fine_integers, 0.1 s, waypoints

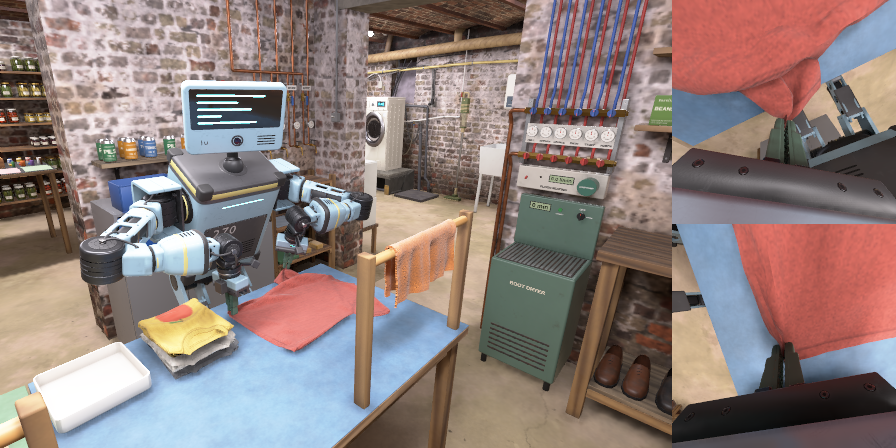R 361 -190 847, -2 1 -100, 99 11 -2, 5. L 263 107 870, -33 -1 -94, -60 -77 22, 3. Base. Camera 1307 -733 1478, -65 69 -32, 73 69 1
36137,-18980,84732,-20801,-23289,143,479,26316,10660,87040,28011,-10171,-4786,286,0,0,0

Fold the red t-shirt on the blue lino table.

35997,-18986,84752,-20789,-23273,326,607,25554,10721,87406,27326,-10955,-5161,35,-2,43,0
